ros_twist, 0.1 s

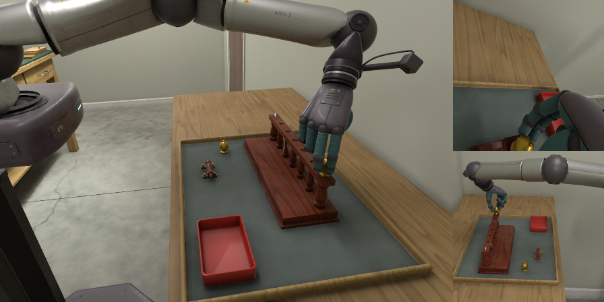R 642 -152 992, 0 0 -100, -65 -76 0, 23, tips 15 26 124, 24 64 125, 6 64 125, -10 40 66, -21 39 59. Base. Camera 393 -567 1265, 13 87 -48, 99 -16 -2

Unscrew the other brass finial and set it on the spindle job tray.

twist: {linear: {x: -0.005, y: 0.008, z: 0.005}, angular: {x: 0.02, y: 0.01, z: 2.03}}
gripper: {position: 0.003}
thumb: {thumb_x: 0.011, thumb_y: 0.098, thumb_z: -0.040}
index: {index_x: -0.013, index_y: -0.050, index_z: -0.020}
middle: {middle_x: 0.000, middle_y: -0.042, middle_z: -0.029}
ring: {ring_x: 0.000, ring_y: 0.000, ring_z: 0.000}
little: {little_x: 0.000, little_y: 0.000, little_z: 0.000}
cmd_vel: {linear: {x: 0.000, y: 0.000}, angular: {z: 0.00}}
